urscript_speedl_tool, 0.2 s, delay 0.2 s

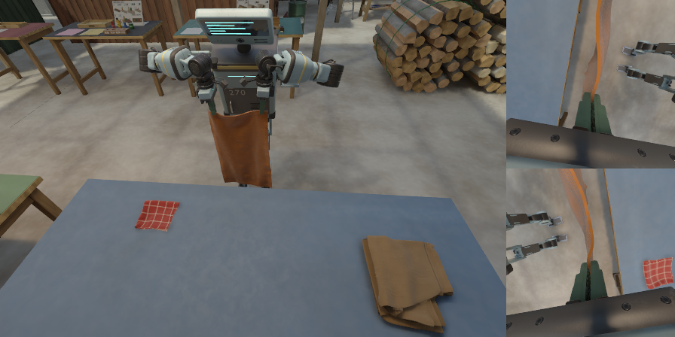R -197 558 898, 9 100 0, -9 0 -100, 3. L 18 553 884, -8 100 -2, 9 3 100, 2. Base. Camera 1736, -3 72 69, 100 4 0

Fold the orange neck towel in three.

speedl(in_tool([0.000, 0.000, 0.000, 0.00, 0.00, 0.00]), a=5) # right
rq_move(242) # right
speedl(in_tool([0.000, 0.000, 0.000, 0.00, 0.00, 0.00]), a=5) # left
rq_move(255) # left
set_base([0.000, 0.000, 0.00])
